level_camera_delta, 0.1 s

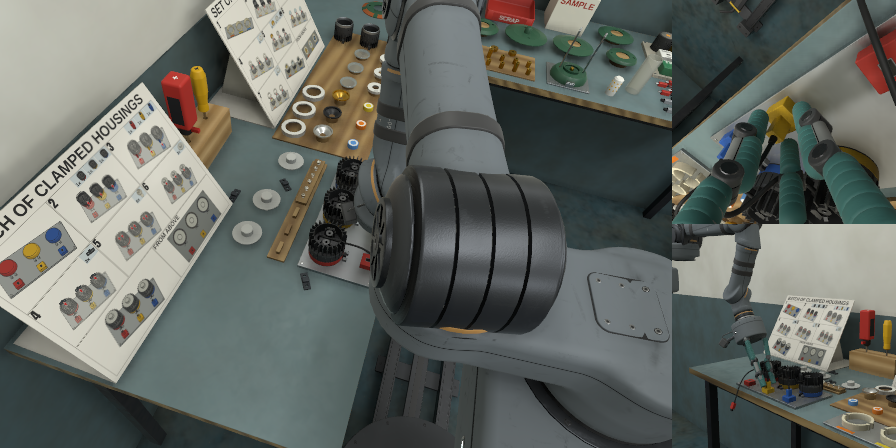R 158 683 555, 14 87 47, -24 49 -84, 27. Base. Camera 1521, 8 78 62, 99 -10 0

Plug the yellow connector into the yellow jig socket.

R498489494500500500499 B500500500
